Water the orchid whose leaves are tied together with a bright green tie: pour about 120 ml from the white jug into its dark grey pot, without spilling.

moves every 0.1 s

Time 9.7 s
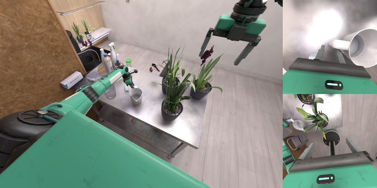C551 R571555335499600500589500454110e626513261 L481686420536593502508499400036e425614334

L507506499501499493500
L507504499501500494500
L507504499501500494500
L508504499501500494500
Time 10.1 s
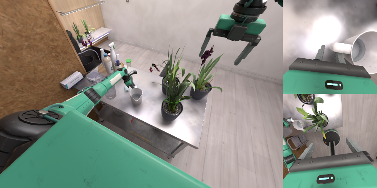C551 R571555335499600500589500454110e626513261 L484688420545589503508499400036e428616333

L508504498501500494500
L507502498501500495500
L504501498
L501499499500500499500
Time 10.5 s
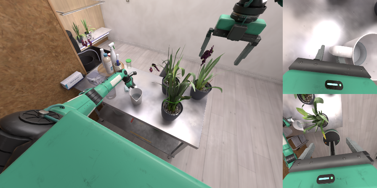C551 R571555335499600500589500454110e626513261 L486690420551586504508500400036e429617333

hold
hold
hold
hold
L500498497
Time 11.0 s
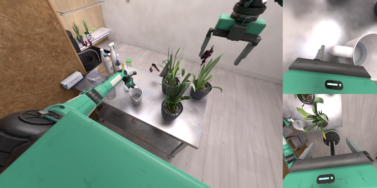C551 R571555335499600500589500454110e626513261 L486690421551586503508499400036e430617333

hold
hold
hold
L501498498500500500464
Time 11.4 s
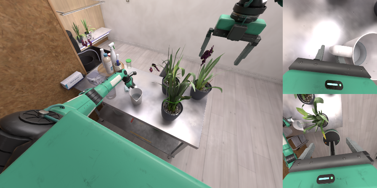C551 R571555335499600500589500454110e626513261 L486690420551586503508499400034e429617333

hold
hold
hold
L500495498
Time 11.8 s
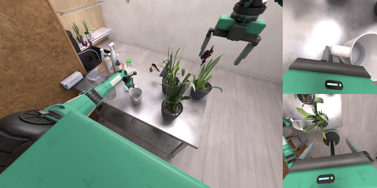C551 R571555335499600500589500454110e626513261 L486690420551586504508500400009e429618332

L500491498
L501487497
L503485494
L503487493
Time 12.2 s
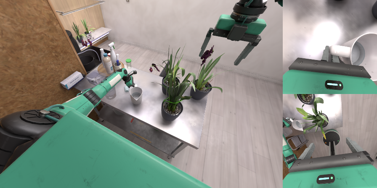C551 R571555335499600500589500454110e626513260 L487686419551586504508501400009e426618331

L502492495
hold
hold
L501497498498500499500
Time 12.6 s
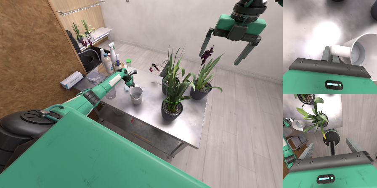C551 R571555335499600500589500454110e626513260 L487686419551586504508500400009e426618331

hold
L500496496498499500500
L499497494498496500500
L499497491498493500500
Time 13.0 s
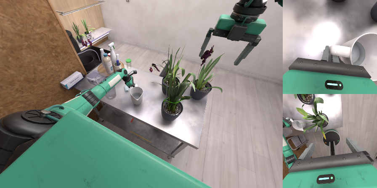C551 R571555335499600500589500454110e626513260 L487686418551586506512499401009e425619330

L498498488498490500500
L498498485498488500500
L498498483498487499500
L498498482498486500500
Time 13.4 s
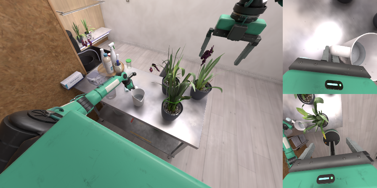C551 R571555335499600500589500454110e626513260 L486686412550586515530499405009e417623323

L498498482498486500500
L499497482498485499500e485505486
L498498482498485499500e486505486
L498498483498486500500e489505486
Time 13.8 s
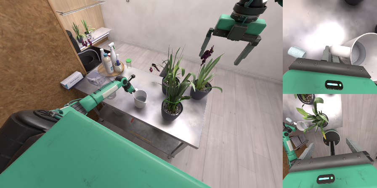C551 R571555335499600500589500454110e626513261 L486686406545586525551498414009e409625316

L499498484498487499500e493506487
L499500486499489499500e497507487
L499504489499493499500e503509489
L500506493498496499500e508510492
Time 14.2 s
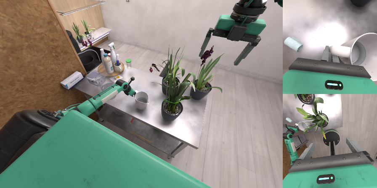C551 R571555335499600500589500454110e626513261 L485688401541586531563498422009e407629310

L501507496e510509495
L501505498501499500522e508506497
L501502498501500500500e505502499
hold
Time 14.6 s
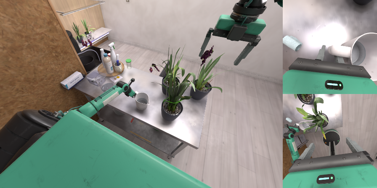C551 R571555335499600500589500454110e626513261 L485691401540586532564499423031e409632308

hold
L500499499501500497500e503504497
L500498499504500494500e504510487
L501497498507500491500
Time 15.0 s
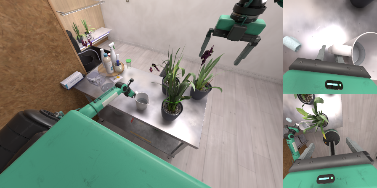C551 R571555335499600500589500454110e626513261 L485690401546582535563498423031e409633305

L502497498510500488500e499511480
L502496500512500486500
L503496501512499486500
L504496502512499486500
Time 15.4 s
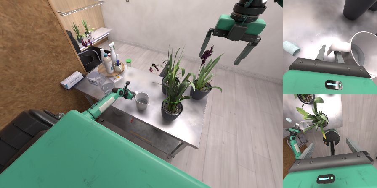C551 R571555335499600500589500454110e626513261 L486689402560564548563498423031e408637297

L504496501512500485500
L503495501512500485500
L503494501512499486500
L503494501511499487500
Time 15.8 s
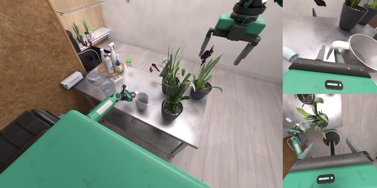C551 R571555335499600500589500454110e626513261 L487688403571541557564498423031e409641290

L502495501509499489500
L502496500507500493500
hold
L500498499501500499500
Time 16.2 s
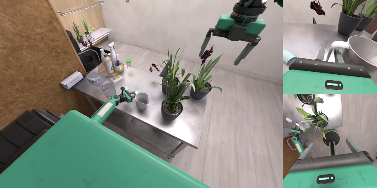C551 R571555335499600500589500454110e626513261 L487687404574531560564499423031e417645286

hold
L500499499
L501499499500500500469
hold
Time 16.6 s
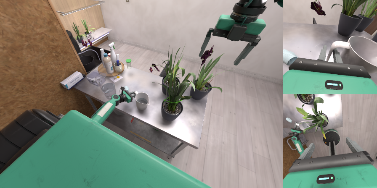C551 R571555335499600500589500454110e626513261 L488687404574530560564498423012e417645285

hold
hold
L500495498
L501491498
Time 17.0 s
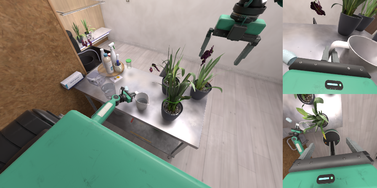C551 R571555335499600500589500454110e626513261 L487686403573531561564500423009e417645285

L499485496
L496483490499500499500e482493499
L494484487e481493497
L494487487
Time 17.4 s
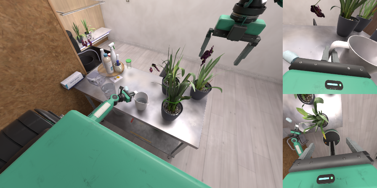C551 R571555335499600500589500454110e626513261 L486681400573531561564500423009e410643283

L496491491
hold
hold
hold
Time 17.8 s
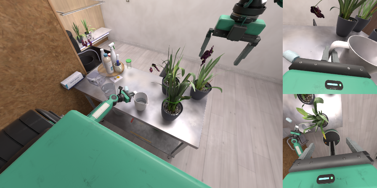C551 R572555335499600500589500454110e626513261 L485680399573531561564500423009e408642282

L501498498498500498500
hold
L500497498
Le495496506
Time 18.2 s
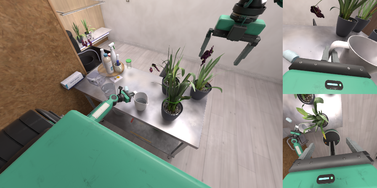C551 R571555335499600500589500454110e626513261 L485680399574531560564499423009e408642282

Le485489514
Le479484519
L499498498e479483520
Le482483519
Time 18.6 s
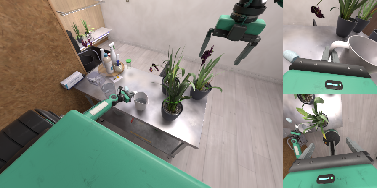C551 R571555335499600500589500454110e626513261 L485680399574530561564499423009e400637288

Le486484518
R501499497 Le490486516
Le492488515
L500496495499499499500
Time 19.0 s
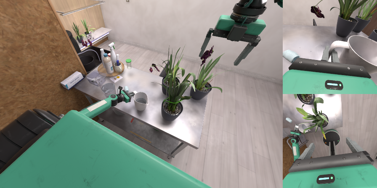C551 R572555335499600500589500454110e626513261 L485680399573531561564499423009e394631294

L501494490499498500500
L502490483499496501500
L503486477500493502500
L503483471501490502500
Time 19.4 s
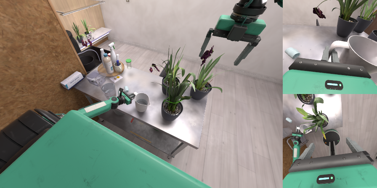C551 R572555335499600500589500454110e626513261 L486677393568532566569501428009e387626294

L503481466501487503500e481481506
L503480464501486504500e488488503
L503481465501486504500e496497498
L503480467501486504500e502505493
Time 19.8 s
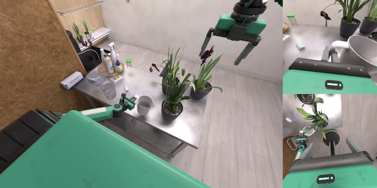C551 R572555335499600500589500454110e626513261 L487669379550534580582509444009e381620295

L503481468501485504500
L502482469502485504500e514522479
L502481470502485503500e519526476
L502482470502485503500e522526476
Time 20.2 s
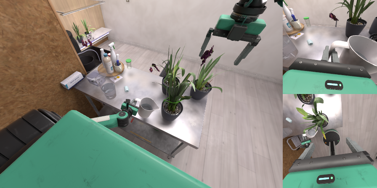C551 R572555335499600500589500454110e626513261 L487661364525535590592519467009e385627287

L502482471503484503500e526527478
L502482471503484504500e529527478
L502482471503485504500e531525478
L503483472503485504500e534524478
